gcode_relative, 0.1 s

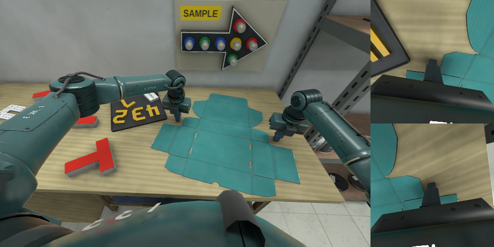R 584 -238 13, 8 0 -100, 0 -100 0, 0. L 589 185 13, 9 0 -100, -1 -100 0, 0. Base. Head 15 46. Camera 103 21 509, 67 18 -72, 26 -97 0

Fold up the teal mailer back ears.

T1 G91 G1 X-0.1 Y0.6 Z3.1
T2 G91 G1 X0.1 Y-0.4 Z2.6
